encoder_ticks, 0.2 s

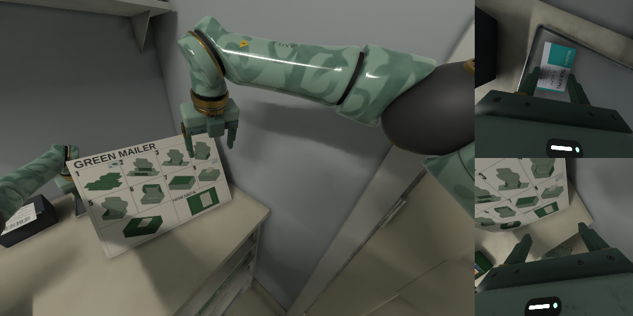R joints 123 -5 -89 69 -113 103 14, 518 114 1135, 27 14 -95, 49 -87 1, 91. L joints 77 54 -64 37 -139 86 15, 564 648 860, 14 22 -97, 84 -54 0, 54. Torso joints 285. Base. Head 6 34. Camera 177 10 1339, 82 9 -56, 11 -99 0
3447,1991,1036,2832,760,3216,2202,91,2927,2664,1320,2468,471,3027,2218,54,285,0,0,2048,2117,2434

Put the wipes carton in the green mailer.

3447,1990,1036,2831,760,3216,2202,91,2968,2683,1303,2499,455,3078,2207,50,285,0,0,2048,2118,2435
